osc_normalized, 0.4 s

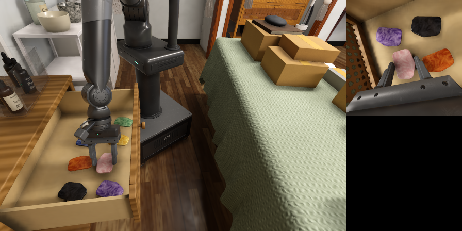R 504 519 33, 23 35 -91, 82 -57 -1, 54. Camera 564 919 543, -50 -57 -65, -77 63 5

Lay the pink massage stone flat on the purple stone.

[0.055, 0.159, 0.095, -0.003, -0.006, 0.402, 0.19]
